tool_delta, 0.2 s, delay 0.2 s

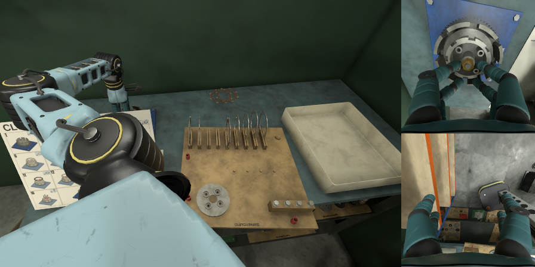R 448 371 -391, 0 100 0, -98 0 -21, 112, tips 19 -66 131, 19 66 131, -19 66 131, -19 -66 131. L -324 546 582, -8 100 -1, 26 1 -96, 27, tips 19 22 131, 19 -21 131, -19 -16 130, -19 16 130. Base. Head 59 49. Camera 643, 0 76 65, 100 0 0

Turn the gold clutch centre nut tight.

R500500500t500500500i500500500m500500500r500500500 L500505500497500467501t500500500i500500500m500496501r500505501 B500500500 E499500
